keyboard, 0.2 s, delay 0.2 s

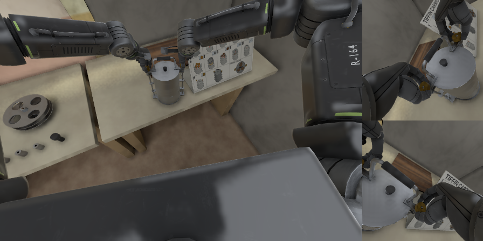R 7 413 486, 0 100 -2, -3 2 100, 18, tips 11 25 104, 20 55 105, 5 55 105, -8 34 52, -17 33 47. L -148 412 466, -1 100 -2, -22 -2 -98, 17, tips 14 -25 104, 20 -54 105, 5 -56 105, -8 -34 52, -17 -33 47. Base. Camera 616, 0 89 46, 100 0 0

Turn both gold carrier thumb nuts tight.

R> e1 x15 ring 0 0 -1 little 0 1 -1 L> a1 e1 x15 ring 0 0 -1
